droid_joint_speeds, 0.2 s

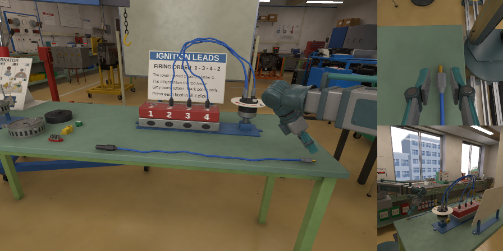R joints 48 86 27 20 -32 -112 -54, 241 -380 65, -64 -1 -77, -2 100 0, 28. Torso joints 582. Base. Camera 612 287 389, 7 -92 -38, -100 -9 3

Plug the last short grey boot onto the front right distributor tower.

[0.00, -0.18, 0.003, 0.004, 0.03, 0.15, 0.10, 0.71, 0.000, 0.000, 0.000, 0.00]
